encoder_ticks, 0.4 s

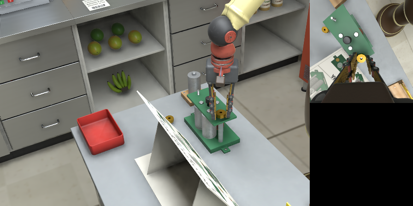R joints 5 13 31 89 0 46 121, 603 -52 147, 1 0 -100, -81 58 -1, 30. Torso joints 260. Base. Camera 1193 796 968, -32 -73 -60, -88 46 -9
2106,2194,2402,3065,2045,2567,3421,30,260,0,0,2048

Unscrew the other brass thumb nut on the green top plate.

2105,2189,2403,3070,2046,2567,2987,20,260,0,0,2048
